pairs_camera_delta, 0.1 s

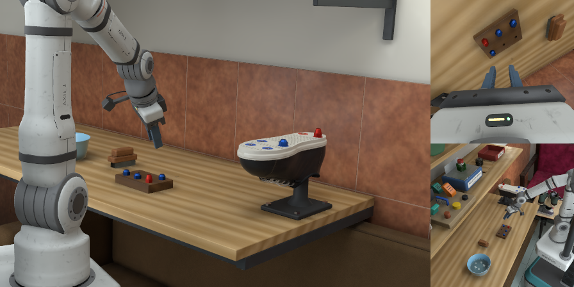R -151 -11 1677, 15 76 63, -43 -52 74, 29. Base. Camera 478, 4 -98 -21

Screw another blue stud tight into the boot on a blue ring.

position x=-28 y=+7 z=+19 rotation rx=-7.5 ry=-6.6 rz=+0.7 | base forward=+0 left=+0 turn_left=+0.0
